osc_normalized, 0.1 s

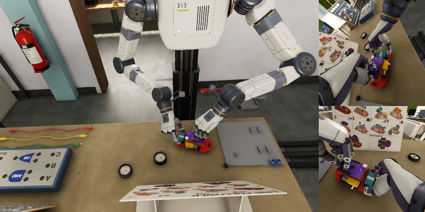R 380 -60 25, 17 51 -84, 96 -27 3, 33, tips 21 14 124, 16 81 125, 6 44 73, -10 40 65, -22 40 58. L 399 32 71, -1 2 -100, -39 92 2, 0, tips 4 -38 124, 27 -56 126, 7 -44 75, -10 -41 67, -21 -40 60. Base. Camera 932 -108 771, -72 -5 -70, -1 100 -7

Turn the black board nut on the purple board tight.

[0.000, 0.000, 0.000, 0.000, 0.000, 0.000, 0.34, 0.000, 0.000, 0.000, 0.000, 0.000, 0.000, 0.000, 0.000, 0.000, 0.000, 0.000, 0.000, 0.000, 0.000, 0.000, 0.000, 0.000, 0.000, 0.000, 0.000, 0.000, 0.86, 0.029, 0.018, -0.001, -0.025, -0.020, 0.000, 0.000, 0.000, 0.000, 0.000, 0.000, 0.000, 0.000, 0.000, 0.000, 0.000, 0.000, 0.000]
